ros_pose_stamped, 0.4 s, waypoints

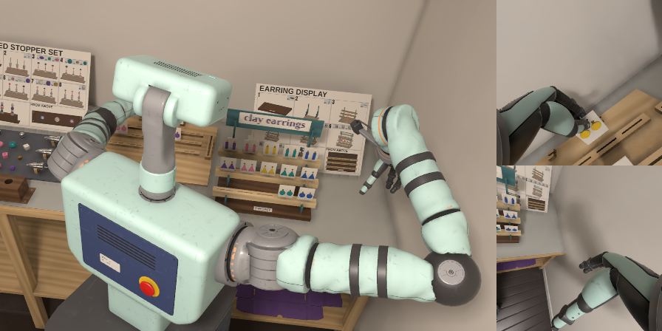R 358 -350 422, -23 13 -96, 84 -48 -26, 81, tips 13 -10 103, 18 89 104, 3 90 105. L 692 435 114, 20 -14 -97, -88 -45 -12, 0, tips 13 -34 104, 18 -44 105, 3 -44 105. Base. Camera -461 -389 1089, 69 30 -65, 49 -87 11
right_pose: {position: {x: 0.3580, y: -0.3504, z: 0.4224}, orientation: {x: -0.857, y: -0.498, z: 0.066, w: 0.116}}
right_gripper: {position: 0.0806}
right_thumb: {thumb_x: 0.0126, thumb_y: -0.0104, thumb_z: 0.1033}
right_index: {index_x: 0.0178, index_y: 0.0890, index_z: 0.1043}
right_middle: {middle_x: 0.0034, middle_y: 0.0896, middle_z: 0.1053}
left_pose: {position: {x: 0.6923, y: 0.4352, z: 0.1139}, orientation: {x: 0.844, y: -0.523, z: 0.120, w: 0.006}}
left_gripper: {position: 0.0000}
left_thumb: {thumb_x: 0.0126, thumb_y: -0.0339, thumb_z: 0.1040}
left_index: {index_x: 0.0177, index_y: -0.0435, index_z: 0.1049}
left_middle: {middle_x: 0.0034, middle_y: -0.0437, middle_z: 0.1050}
base: {forward: 0.0000, left: 0.0000, turn_left: 0.000}

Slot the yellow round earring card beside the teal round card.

right_pose: {position: {x: 0.3573, y: -0.3500, z: 0.4227}, orientation: {x: -0.857, y: -0.498, z: 0.066, w: 0.116}}
left_pose: {position: {x: 0.6064, y: 0.3646, z: 0.2126}, orientation: {x: 0.834, y: -0.527, z: 0.161, w: -0.024}}
left_thumb: {thumb_x: 0.0136, thumb_y: -0.0433, thumb_z: 0.1007}
left_index: {index_x: 0.0171, index_y: -0.0370, index_z: 0.1022}
left_middle: {middle_x: 0.0036, middle_y: -0.0398, middle_z: 0.1032}
base: {forward: 0.0000, left: 0.0001, turn_left: 0.000}
